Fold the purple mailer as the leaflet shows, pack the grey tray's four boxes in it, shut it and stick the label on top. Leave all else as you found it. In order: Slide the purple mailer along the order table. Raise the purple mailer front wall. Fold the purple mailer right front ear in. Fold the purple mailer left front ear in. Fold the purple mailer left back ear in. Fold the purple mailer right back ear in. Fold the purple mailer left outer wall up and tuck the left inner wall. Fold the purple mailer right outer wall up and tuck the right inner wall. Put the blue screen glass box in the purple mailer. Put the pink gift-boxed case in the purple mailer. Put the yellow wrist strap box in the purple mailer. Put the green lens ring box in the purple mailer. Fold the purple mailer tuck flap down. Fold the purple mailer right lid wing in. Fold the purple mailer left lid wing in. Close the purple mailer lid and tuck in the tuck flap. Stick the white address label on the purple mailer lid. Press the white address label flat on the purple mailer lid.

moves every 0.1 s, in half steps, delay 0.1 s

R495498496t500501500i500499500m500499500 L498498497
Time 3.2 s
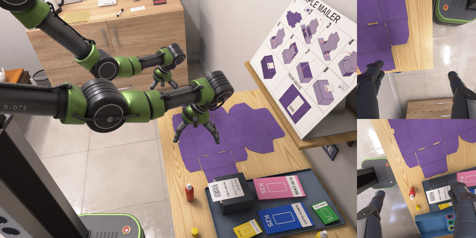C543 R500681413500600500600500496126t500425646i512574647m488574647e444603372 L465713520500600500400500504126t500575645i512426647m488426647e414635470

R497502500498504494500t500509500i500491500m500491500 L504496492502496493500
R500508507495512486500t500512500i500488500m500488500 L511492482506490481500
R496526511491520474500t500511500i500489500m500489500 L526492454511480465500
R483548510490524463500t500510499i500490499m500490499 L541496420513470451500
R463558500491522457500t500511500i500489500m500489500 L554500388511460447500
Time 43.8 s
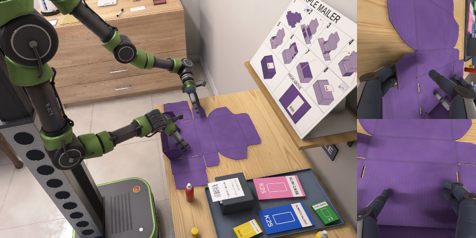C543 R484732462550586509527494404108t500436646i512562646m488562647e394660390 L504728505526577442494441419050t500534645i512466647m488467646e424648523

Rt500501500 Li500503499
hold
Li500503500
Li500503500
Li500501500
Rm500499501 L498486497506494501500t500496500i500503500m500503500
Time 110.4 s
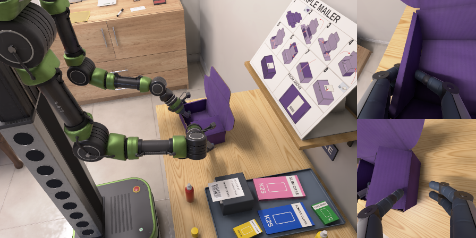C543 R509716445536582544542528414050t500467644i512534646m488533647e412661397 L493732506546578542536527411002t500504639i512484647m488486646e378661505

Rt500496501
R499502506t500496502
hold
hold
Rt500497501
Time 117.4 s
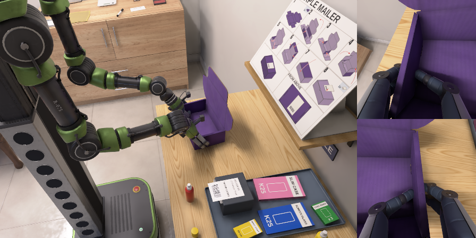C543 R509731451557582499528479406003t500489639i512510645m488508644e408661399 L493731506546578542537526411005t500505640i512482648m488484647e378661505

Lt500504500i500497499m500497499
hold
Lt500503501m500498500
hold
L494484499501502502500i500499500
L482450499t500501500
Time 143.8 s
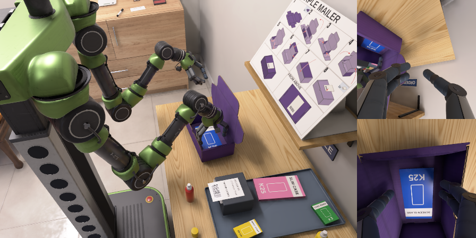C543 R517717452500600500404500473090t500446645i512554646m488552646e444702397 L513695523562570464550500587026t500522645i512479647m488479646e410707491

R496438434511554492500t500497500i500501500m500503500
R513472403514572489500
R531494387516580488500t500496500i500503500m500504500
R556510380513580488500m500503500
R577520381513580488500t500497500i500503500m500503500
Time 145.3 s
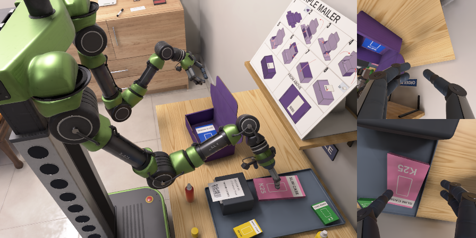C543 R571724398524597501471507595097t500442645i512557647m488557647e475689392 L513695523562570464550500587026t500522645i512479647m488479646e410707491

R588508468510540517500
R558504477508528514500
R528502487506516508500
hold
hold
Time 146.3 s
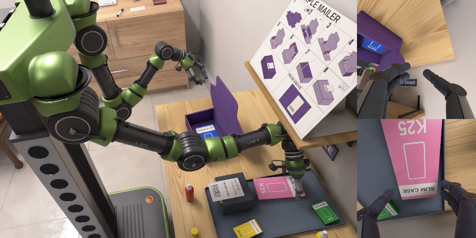C543 R587727392514599502496499600097t500442645i512557647m488557647e493673392 L513695523562570464550500587026t500522645i512479647m488479646e410707491

R494508499
R494518499
R496522498
R497520492
R498514487
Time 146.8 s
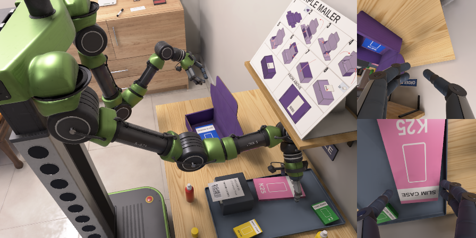C543 R586730392514599502496499600097t500442645i512557647m488557647e493673392 L513695523562570464550500587026t500522645i512479647m488479646e410707491

R499512488
R498512494
hold
hold
hold
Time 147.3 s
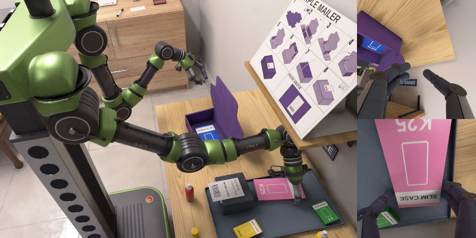C543 R586732391514599502496498600097t500442645i512557647m488557647e493673391 L513695523562570464550500587026t500522645i512479647m488479646e410707491

Rt500505500i500492500m500492500
Ri500490500m500490500
Rt500505500i500495500m500496500
Rt500501500i500499500m500501500
Rt500505500i500497500m500498500
Rt500509500i500493500m500493500
Rt500513500i500490500m500490500
Ri500490501
Rt500513500i500488500m500489500
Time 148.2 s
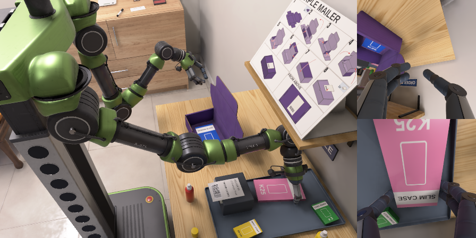C543 R586732391514599502496498600086t500448645i512552646m488551646e493673391 L513695523562570464550500587026t500522645i512479647m488479646e410707491

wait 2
R497490500
R497482500
R497472500
R496468501498496497500
R490462510485480486500
R480456520469462475500
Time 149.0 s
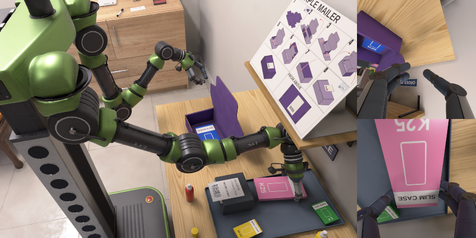C543 R586727391516599500492501600086t500448645i512551646m488551646e491676391 L513695523562570464550500587026t500522645i512479647m488479646e410707491

R471450529461450467500
R468440531459444461500
R470426530462440461500
R468412531464436464500
R457400532469434471500
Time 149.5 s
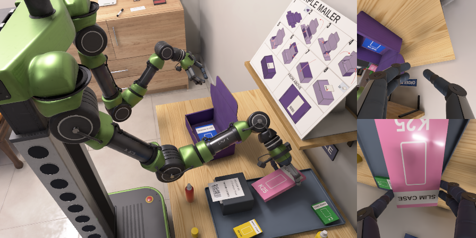C543 R581713398545588486458534584086t500448645i512551646m488551646e469693393 L513695523562570464550500587026t500522645i512479647m488479646e410707491

R435396530472436479500
R404412528480444490500
R378434523487454499500
R359462522494464509500
R354480521496470515500
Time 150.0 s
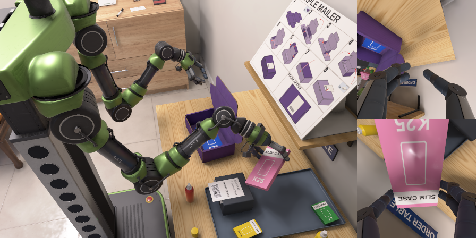C543 R561696404555583495432548555086t500448645i512552646m488551646e449702388 L513695523562570464550500587026t500522645i512479647m488479646e410707491

R354496531500472520500
R356504541502472523500
R364510558503468525500
R376514574503466528500
R395516597501462529500
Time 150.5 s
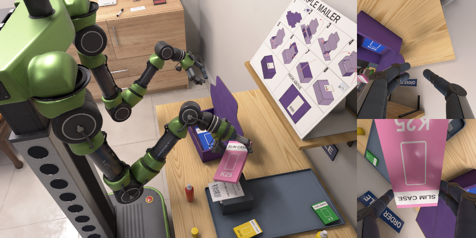C543 R530697414542591506415537538086t500448645i512552646m488551646e433706384 L513695523562570464550500587026t500522645i512479647m488479646e410707491

R414518616501460529500
R433520631500458527500
R446522639500458527500
R458524645497458527500
R466526646497456527500
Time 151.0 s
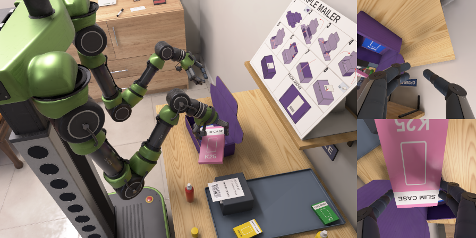C543 R515701441520597515402519509086t500448645i512551646m488551646e436705391 L513695523562570464550500587026t500522645i512479647m488479646e410707491

R475532648497454527500
R480536641495454526500
R488538618495458524500
R494534589497466520500
R498524551499478513500
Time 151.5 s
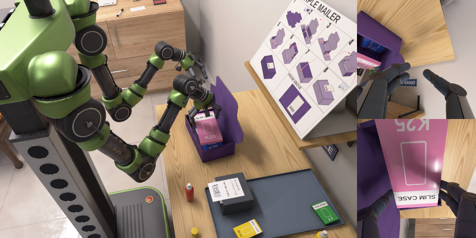C543 R511709469498599513403501477086t500448645i512551646m488551646e446700404 L513695523562570464550500587026t500522645i512479647m488479646e410707491

R499512523
hold
hold
hold
R506518498500498500500
R510540497500496500500
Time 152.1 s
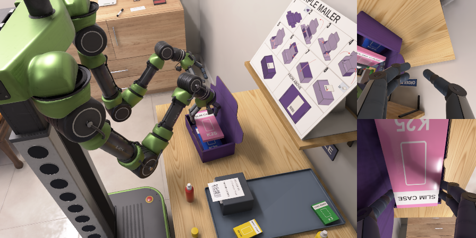C543 R511710473495599513404499473086t500448645i512551646m488551646e447699405 L513695523562570464550500587026t500522645i512479647m488479646e410707491

R510568497
R506584498
R502582499
R499568498
R499544498
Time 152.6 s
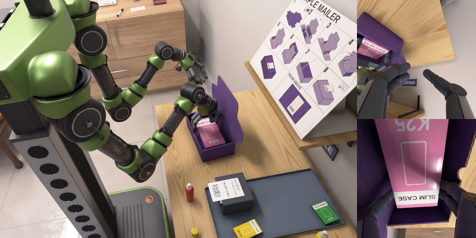C543 R513726473494599513404498471086t500448645i512551646m488551646e444701401 L513695523562570464550500587026t500522645i512479647m488479646e410707491

R498528497t500510500i500492500m500492500
R499512498t500503500i500497500m500497500
Rt500499500i500501500m500501500
Rt500498500i500502500m500502500
Rt500497500i500504500m500504500
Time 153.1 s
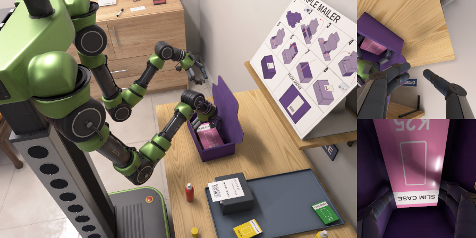C543 R513731473495599513404499471090t500445645i512552646m488552647e443702400 L513695523562570464550500587026t500522645i512479647m488479646e410707491

Rt500497500i500504500m500504500
Ri500504500m500504500
Rt500498500i500504500m500504500
Ri500504500m500504500
Ri500504499m500504499
Rt500499500i500504499m500504499
Ri500504499m500504499
Ri500505499m500505499
hold
Rt500499499
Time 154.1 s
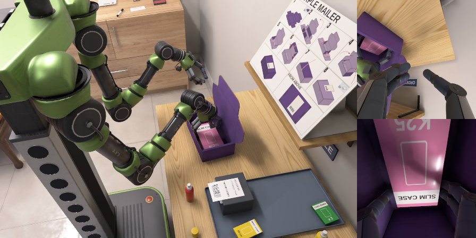C543 R513731473495599513404499471095t500443645i512556646m488555647e443702400 L513695523562570464550500587026t500522645i512479647m488479646e410707491

hold
Ri500504499
R498498497m500504499
hold
R498498497
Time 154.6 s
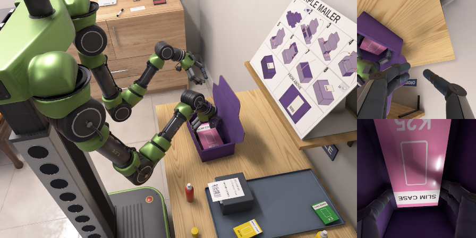C543 R512731473495599513404499471096t500443645i512557646m488556646e443702400 L513695523562570464550500587026t500522645i512479647m488479646e410707491

hold
Rt500498500
hold
R499494498
R499484498i500503499
R499460498
R496430498
R493406498m500501500
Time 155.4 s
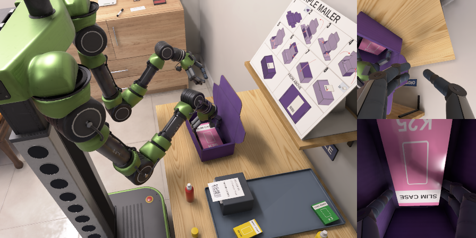C543 R512727472495599513404499471099t500442645i512558646m488558646e444701401 L513695523562570464550500587026t500522645i512479647m488479646e410707491

R490394497i500501500
R489404488508510504500i500499500m500498500
R489430478524530509500t500501500i500497501m500497501
R492456466541548515500i500496501
R495470459550560518500t500502501
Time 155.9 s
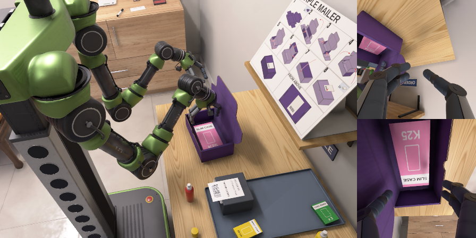C543 R511708471494597522402498481098t500442645i512558646m488557646e446701402 L513695523562570464550500587026t500522645i512479647m488479646e410707491

R497476455551562519500t500504501i500496501m500497500
R499480451551562519500t500508501i500494501m500495500
R500482450551562519500t500503500i500497500m500499500
R504484448551562519500t500499500i500499500m500499500
R505486446553562521500t500497500i500501500m500501500
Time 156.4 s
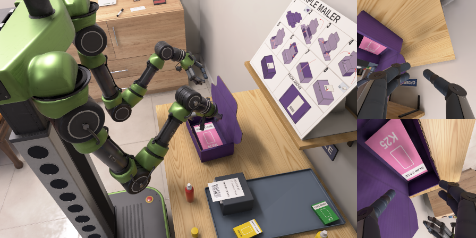C543 R511703462500581559404483524088t500448646i512552647m488553647e437705389 L513695523562570464550500587026t500522645i512479647m488479646e410707491

R507488445551562522500t500498500
R506490444551562522500
R507490442550562520500
R509492441551562519500
R509492441551562519500
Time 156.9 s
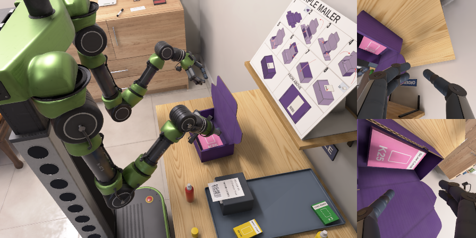C543 R513700450523554581428454552091t500445646i512553647m488553647e422707378 L513695523562570464550500587026t500522645i512479647m488479646e410707491

R509494441553562521500
R511494440553562521500
R512494439553562521500
R512496439553562521500
R512496439553560521500
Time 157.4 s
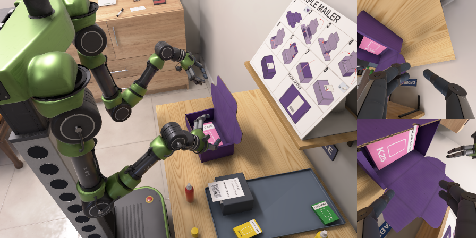C543 R517698437555528579463423553091t500445646i512553647m488553647e407705371 L513695523562570464550500587026t500522645i512479647m488479646e410707491

R512496439554560520500
R512496439554560520500
R512498439554560520500
R511500447545550517500
R506500468527530510500
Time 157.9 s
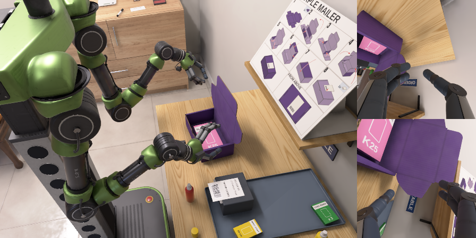C543 R520697424583511555496404526091t500445646i512553647m488553647e397703368 L513695523562570464550500587026t500522645i512479647m488479646e410707491

hold
hold
hold
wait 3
R498496501
hold
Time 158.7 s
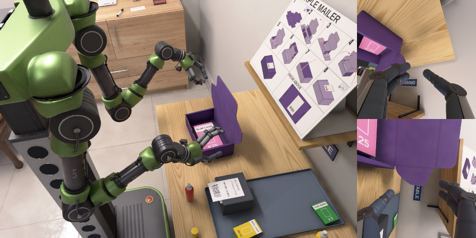C543 R521697421587510548501402519091t500445646i512553647m488553647e397703368 L513695523562570464550500587026t500522645i512479647m488479646e410707491

hold
hold
R503498478519520506500
R510500456538540512500
R513500441552556516500
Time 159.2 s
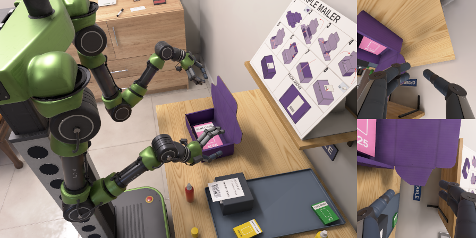C543 R522697419589509544503401513091t500445646i512553647m488553647e396703368 L513695523562570464550500587026t500522645i512479647m488479646e410707491

R515500437556558516500
R515500437556560516500
R515502437556560516500
R517502438556560516500
R517504438558560515500
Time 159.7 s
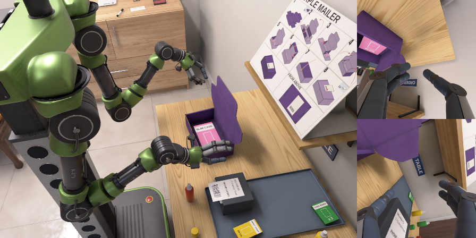C543 R526697405599510505512406468091t500445646i512553647m488553647e396703368 L513695523562570464550500587026t500522645i512479647m488479646e410707491

R517504438558560515500
R517504438557560513500
R517506438557560513500
R518506440555560511500
R518508440555560511500
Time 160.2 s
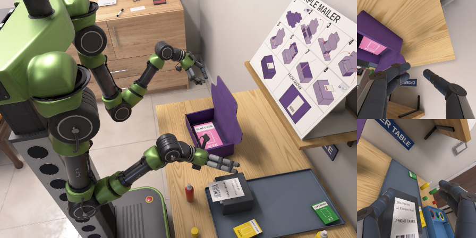C543 R530699391591527469497429429091t500445646i512553647m488553647e403705372 L513695523562570464550500587026t500522645i512479647m488479646e410707491

R518508440555562511500
R515512439555562511500
R516514441555562511500
R516516441555562511500
R518516440553564511500
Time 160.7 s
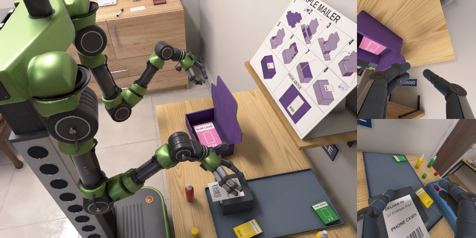C543 R533702377568552448464461415091t500445646i512553647m488553647e416707376 L513695523562570464550500587026t500522645i512479647m488479646e410707491

R516522441553564511500
R516524441553564511500
R515530442554562512500
R515532442552562514500
R513536443552562516500
